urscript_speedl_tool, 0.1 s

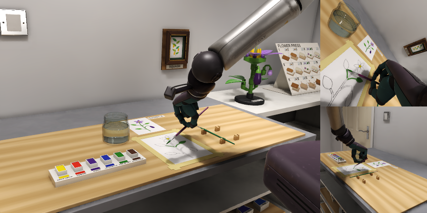R 96 304 820, 23 96 16, -52 -1 86, 0, tips 17 37 106, 19 53 109, 7 44 65, -10 42 58, -21 40 53. Base. Camera 359, 1 28 96, 100 -4 0

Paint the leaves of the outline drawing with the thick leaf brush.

speedl(in_tool([0.000, 0.000, 0.000, 0.00, 0.00, 0.00]), a=5)
rq_move(254)
set_thumb([0.000, 0.000, 0.000])
set_index([0.000, 0.000, 0.000])
set_middle([0.000, 0.000, 0.000])
set_ring([0.000, 0.000, 0.000])
set_little([0.000, 0.000, 0.000])
set_base([0.000, 0.000, 0.00])
